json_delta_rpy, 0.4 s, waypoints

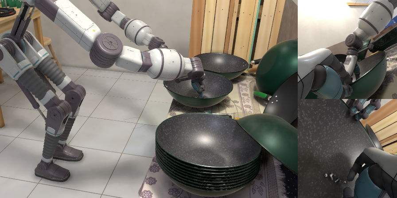R 859 98 571, 37 11 -92, -16 99 5, 7, tips 24 38 133, 26 78 135, 9 54 93. L 699 195 656, 49 -46 -74, -54 51 -67, 0, tips 22 -54 151, 30 -71 153, 6 -72 154. Base. Camera 923 -1478 1347, -20 87 -46, 97 23 2

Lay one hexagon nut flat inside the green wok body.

{"right": {"position": {"x": -14.0, "y": 1.2, "z": -3.1}, "thumb": {"thumb_x": 0.1, "thumb_y": 0.1, "thumb_z": 0.0}, "index": {"index_x": 0.4, "index_y": 0.3, "index_z": -0.2}, "middle": {"middle_x": 0.0, "middle_y": 0.0, "middle_z": 0.1}}, "left": {"position": {"x": 0.0, "y": -0.2, "z": 0.0}, "rotation": {"roll": 0.0, "pitch": -0.1, "yaw": 0.0}, "thumb": {"thumb_x": 1.6, "thumb_y": -15.3, "thumb_z": -6.2}, "index": {"index_x": 0.3, "index_y": 15.9, "index_z": -6.9}, "middle": {"middle_x": 0.9, "middle_y": 5.3, "middle_z": -2.1}}, "base": {"forward": -0.1, "left": 0.0, "turn_left": 0.0}}
